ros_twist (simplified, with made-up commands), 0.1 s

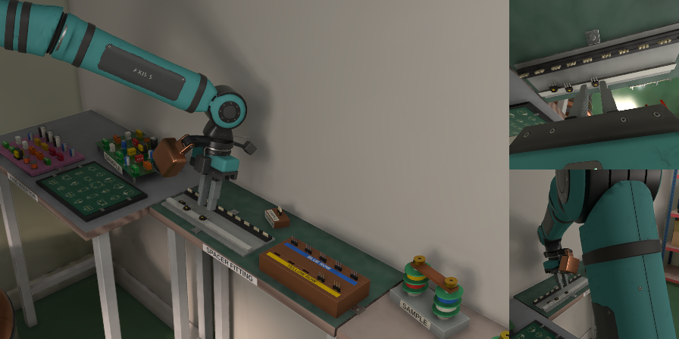R 756 181 49, -17 -19 -97, 75 -67 0, 22. Base. Camera 959 -1019 764, -7 88 -46, 100 8 1

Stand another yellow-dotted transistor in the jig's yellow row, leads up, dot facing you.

twist: {linear: {x: 0.002, y: -0.011, z: -0.002}, angular: {x: 0.00, y: 0.00, z: 0.00}}
gripper: {position: 0.022}
cmd_vel: {linear: {x: 0.000, y: 0.000}, angular: {z: 0.00}}
